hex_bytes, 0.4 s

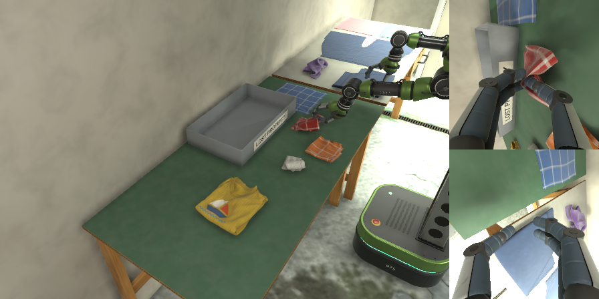R 726 872 1638, -49 81 32, -49 -56 67, 30, tips 0 -24 145, 12 23 147, -12 23 147. L 399 927 1401, -66 57 49, 46 82 -34, 0, tips 0 8 145, 12 -5 146, -12 -4 146. Base. Camera 1004, -3 62 78, 100 4 0

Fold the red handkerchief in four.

800800800800800800C248008008008008008008008008008018E280A800800800FFF800800800800800800800800800800800800
